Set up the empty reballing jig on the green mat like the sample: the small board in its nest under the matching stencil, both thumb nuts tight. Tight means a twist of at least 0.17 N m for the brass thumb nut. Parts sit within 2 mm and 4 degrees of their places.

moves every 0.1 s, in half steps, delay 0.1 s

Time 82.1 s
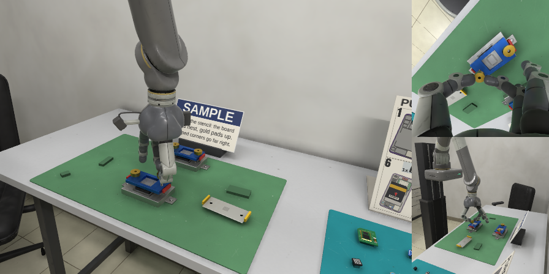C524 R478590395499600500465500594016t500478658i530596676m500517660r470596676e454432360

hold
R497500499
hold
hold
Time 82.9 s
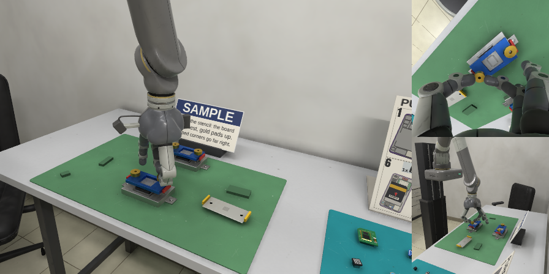C524 R478592395500600500465500594016t500478658i530596676m500517660r470596676e455433362

R498508501
R500508500
R500508500
hold
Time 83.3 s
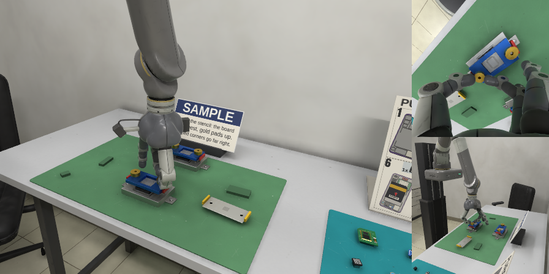C524 R478594395500600500465500594016t500478658i530596676m500518660r470596676e455434362

hold
R499502498500498500500
hold
hold
R500502500500524500500
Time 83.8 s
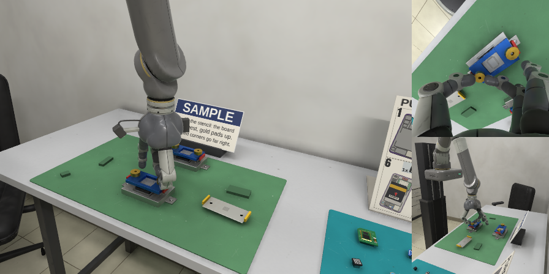C524 R478594395500600500464500593016t500478658i530596676m500518660r470596676e455434362

R500502500500550500500
R500502500500576500500
R500502500500598500500
R502502499500606500500
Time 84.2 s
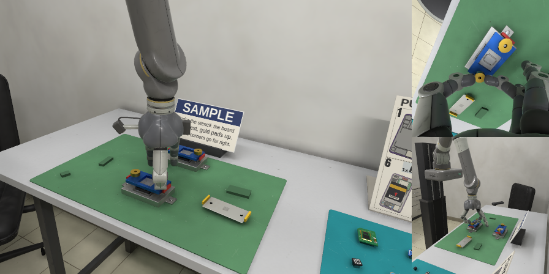C524 R478594395500600500499500600016t500478658i530596676m500518660r470596676e453433365

R502502499500608500500
R502502499500608500500
R502502499500606500500
R501502497500606500500
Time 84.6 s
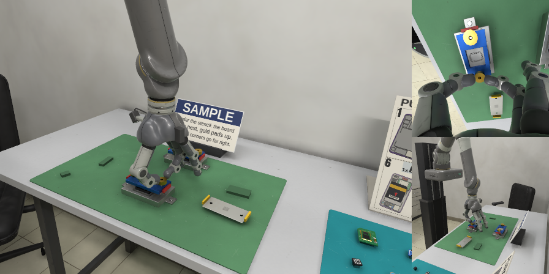C524 R478594395500600500579500562016t500478658i530596676m500518660r470596676e448433374

R501502497500606500500
R501502497500606500500
R499502498498606501500
R499502498498608501500
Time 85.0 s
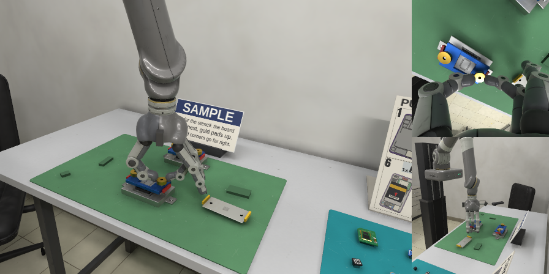C524 R479594395500600501600500495016t500478658i530596676m500518660r470596676e445433378

R499502498499608498500
R496502498499606498500
R497504499500606500500
R497504499500606500500
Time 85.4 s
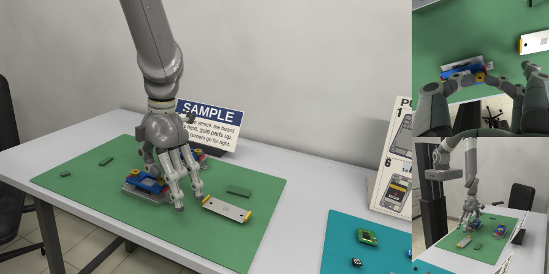C524 R479594395500600500564500423016t500478658i530596676m500518660r470596676e439434386

R497502499500604500500
R497504499500604500500
R497504499500606500500
R498504501498606501500t500508495i500499500m500489496r500498500
